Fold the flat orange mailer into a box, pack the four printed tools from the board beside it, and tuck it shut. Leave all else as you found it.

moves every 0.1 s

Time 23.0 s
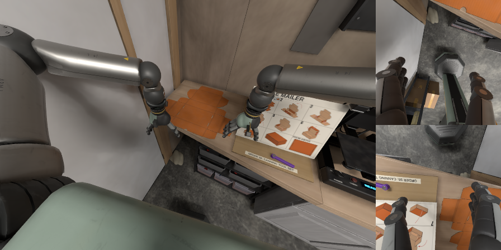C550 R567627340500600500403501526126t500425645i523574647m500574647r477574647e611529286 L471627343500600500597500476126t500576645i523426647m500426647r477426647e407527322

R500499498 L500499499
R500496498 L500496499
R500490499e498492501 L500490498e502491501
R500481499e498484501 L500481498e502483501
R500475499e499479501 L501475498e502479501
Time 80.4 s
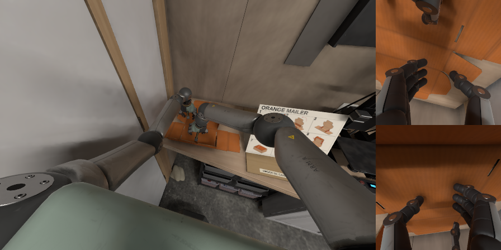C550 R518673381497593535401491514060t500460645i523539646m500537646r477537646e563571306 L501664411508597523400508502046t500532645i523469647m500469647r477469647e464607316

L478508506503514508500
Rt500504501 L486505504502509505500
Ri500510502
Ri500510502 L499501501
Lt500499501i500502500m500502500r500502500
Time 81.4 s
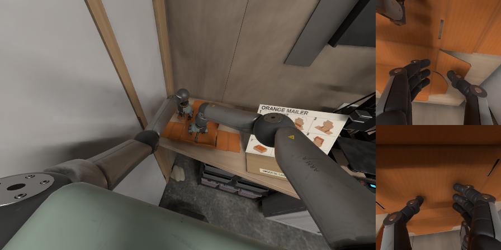C550 R518673381497593535401491514060t500460645i523538647m500537646r477537646e563571305 L495666412504597524401500516032t500526645i523476647m500477647r477476647e460607316

Lt500495500i500505500m500506500r500505500
Lt500494500i500505500m500506500r500505500
Lt500495500i500505500m500506500r500505500
Rt500506501 Lt500495500i500505500m500506500r500506500
Lt500495500i500505500m500506500r500506500
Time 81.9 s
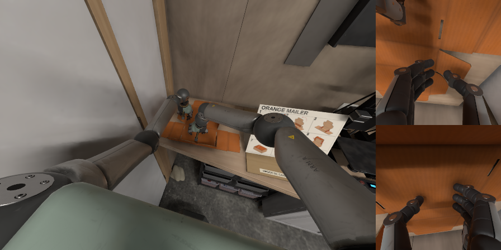C550 R518673381497593535401491514060t500460645i523538647m500537646r477537646e563571306 L495666412504597524401500515016t500519645i523483647m500485647r477484647e460607316

Lt500495500i500505500m500506500r500506500
Lt500495500i500505500m500506500r500506500
Rt500506500 Lt500495500i500505500m500506500r500506500
Lt500495500i500506500m500506500r500506500
Ri500508501 Lt500495500i500506500r500506500
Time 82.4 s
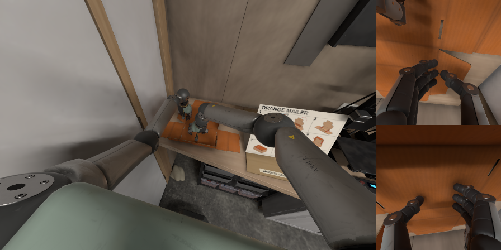C550 R518673381497593535401491514059t500460645i523539647m500537646r477537646e563571306 L495666412504597524401500515002t500513645i523490647m500493647r477492647e460607316

Lt500495500i500506500
Lt500495500
Ri500507502 Lt500497499i500502499m500502499r500502499
Ri500506502 Lt500492496i500504498m500506497r500505498
Lt500496498i500502499m500504498r500502499
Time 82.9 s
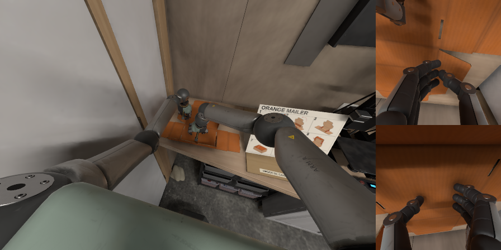C550 R518673381497593535401491514059t500460645i523539646m500537646r477537646e563571305 L495666412504597524401500515000t500508645i523497646m500494647r477498646e460607316

hold
hold
Ri500506502
hold
Ri500505502
hold
hold
Ri500505503
Rt500507501 Lt500498499m500503499
hold
Ri500505502
hold
hold
Rt500508500
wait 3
Rt500508500
L498501502
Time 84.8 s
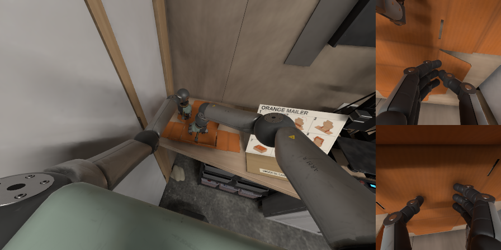C550 R518673381496593535401491514059t500460645i523538647m500537646r477537646e563571306 L495666413504597524401500516000t500508645i523497646m500494647r477498646e460607316

Ri500504501 L497502502
hold
hold
hold
Rt500508500 L499491501t500500499i500497500m500501499r500497500
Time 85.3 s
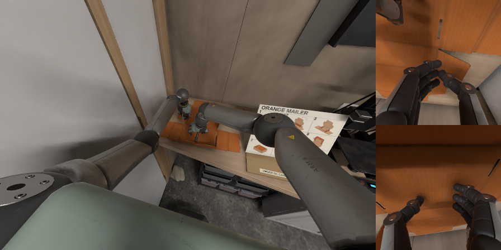C550 R518673381497593535401491514059t500460645i523539646m500537646r477537646e563571305 L495666413504597524401500515000t500508645i523497646m500494647r477498646e460607317

L498483501500499500500t500510500i500487501m500490500r500487501
Ri500503501 L494485502501496498500t500521501i500482501m500481500r500476501
L489493502503492496500t500523501i500479501m500477500r500480501
Ri500502502 L485498502504488495500t500517500i500482500r500482500
L485499503504486494500i500488500
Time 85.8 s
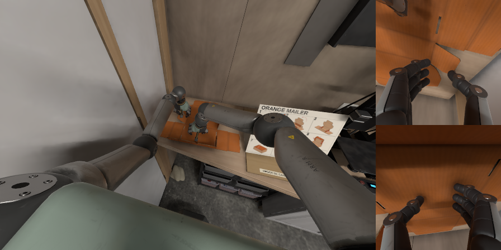C550 R518673381497593535401491514059t500461645i523539646m500537646r477537646e562571305 L491660413505596529400504504038t500529646i523476647m500473647r477475647e458611313

Ri500501502 L488500504504486494500
L490501505505486494500i500497500
L492501504505486493500
L494501504504486493500
Ri500501502 L495501503504486493500
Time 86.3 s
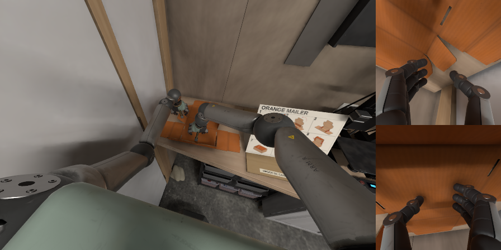C550 R518673381497593535401491514060t500460645i523538646m500537646r477537646e563571306 L487659415508592539404518479045t500533645i523469647m500469647r477469647e455617308

L495502502504486493500
L495504502504486493500e500510488
Rt500509500 L495506502504487492500
L497505502503489493500
L497505502502492495500
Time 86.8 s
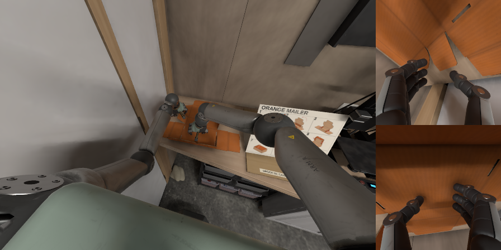C550 R518673381497593535401491514060t500460645i523538646m500537646r477537646e563571306 L485661415510587548416533458046t500533645i523469647m500469647r477469647e455622302

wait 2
L499501502500500500500
Ri500500502
L500502502
Rt500510500 L502509502500500497500
L504515502499501494500
